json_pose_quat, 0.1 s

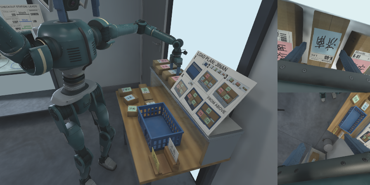R 371 -190 722, 0 0 -100, 0 100 0, 110. L 437 548 264, 0 0 -100, 73 -68 0, 93. Base. Camera 764 -528 775, -43 72 -54, 86 51 0
{"right": {"position": [0.371, -0.190, 0.722], "rotation": [0.000, -0.001, -1.000, -0.001], "gripper": 0.110}, "left": {"position": [0.437, 0.548, 0.264], "rotation": [0.003, -0.916, -0.400, 0.000], "gripper": 0.093}, "base": [0.000, 0.000, 0.000]}

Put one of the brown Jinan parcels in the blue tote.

{"right": {"position": [0.370, -0.190, 0.721]}, "left": {"position": [0.437, 0.548, 0.261], "rotation": [0.003, -0.916, -0.400, -0.001]}}
